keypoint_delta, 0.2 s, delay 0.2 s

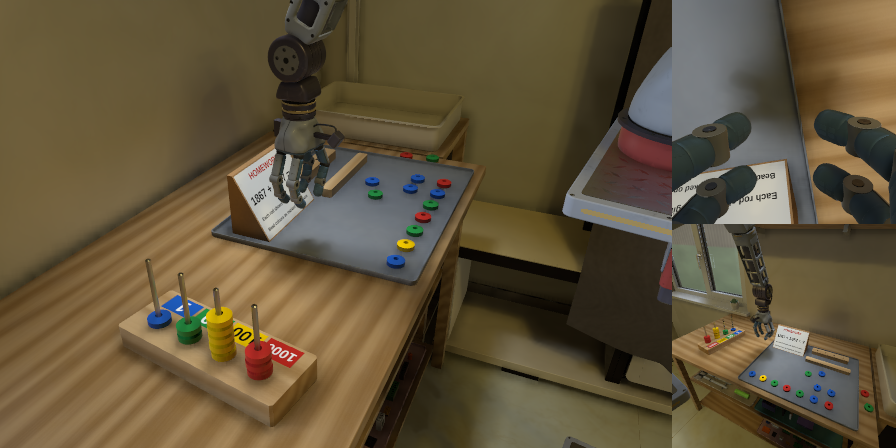R -62 447 914, 0 100 0, -54 0 -84, 36, tips 18 -26 146, 18 26 147, -18 26 146, -18 -26 146. Base. Camera 587, 0 49 87, 100 -1 0

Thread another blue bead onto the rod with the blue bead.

R551525586502499504497500497t500499500i500500500m500500500r500500500
